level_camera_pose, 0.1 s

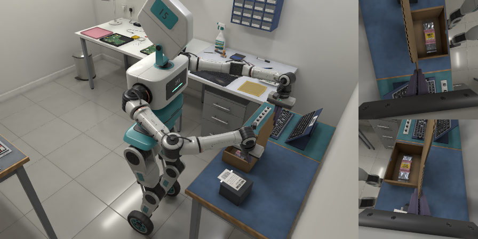R 359 939 923, 27 89 36, 80 0 -60, 2. L 535 896 1161, -4 100 -6, -81 0 59, 2. Base. Camera 1900, 1 61 79, 100 -2 0
R590735481527589536580500440002 L634724540496600494419500559002 B500500500

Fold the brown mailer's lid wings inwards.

R589735481528589536579500439000 L634724540496600494418500557000
